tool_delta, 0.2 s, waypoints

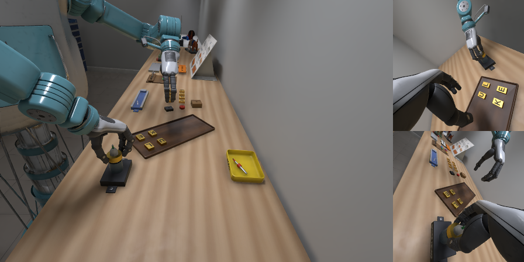R -190 348 401, 0 100 0, 60 0 80, 32, tips 14 22 124, 21 69 126, 4 69 125. L -76 253 624, 0 100 0, -25 0 97, 59, tips 15 -10 124, 21 -84 126, 4 -84 125. Base. Camera 423, 5 53 84, 100 -9 0

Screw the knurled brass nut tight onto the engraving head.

R501501499500500512485t503511498i499493498m500498499 L500500500500500500501t500500500i500500500m500500500 B500500500
